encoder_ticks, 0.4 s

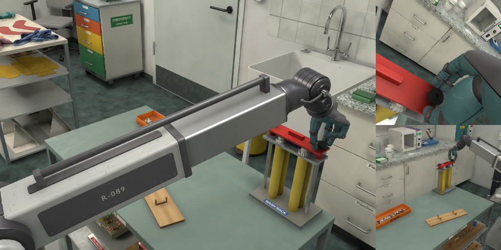R joints -4 101 230 3 -64 -5, 852 78 274, 0 -1 -100, 99 14 0, 33, tips 16 24 122, 24 72 123, 6 71 123, -9 31 76, -18 32 66. Torso joints 687. Base. Camera 147 -568 818, 37 79 -49, 91 -41 2
2004,3200,230,2078,1317,1993,33,16,24,122,24,72,123,6,71,123,-9,31,76,-18,32,66,687,0,0,2048

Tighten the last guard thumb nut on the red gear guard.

2070,3190,284,2405,1142,1390,33,15,23,122,23,71,123,6,72,123,-9,31,78,-18,33,70,687,0,0,2048
